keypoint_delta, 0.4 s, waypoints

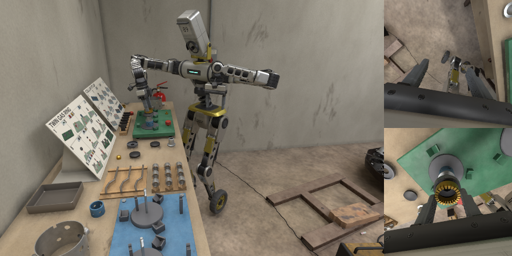R -256 413 1248, 21 98 -2, 11 0 99, 48. L 129 366 1147, 0 100 0, -90 0 43, 77. Base. Camera 571, 0 40 92, 100 -1 0

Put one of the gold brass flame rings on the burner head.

R499509501502500509500500489 L500500500 B500500500
